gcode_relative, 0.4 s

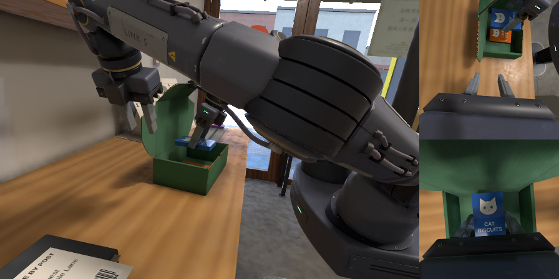R 493 -2 929, 36 -4 -93, -11 -99 0, 69. L 569 209 1011, -5 -44 -90, -99 11 0, 40. Base. Camera 355 634 1125, 15 -95 -28, -98 -18 9

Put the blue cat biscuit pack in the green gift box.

T1 G91 G1 X1.5 Y0.2 Z-39.1 A0.0 B0.0 C0.0 S63.2
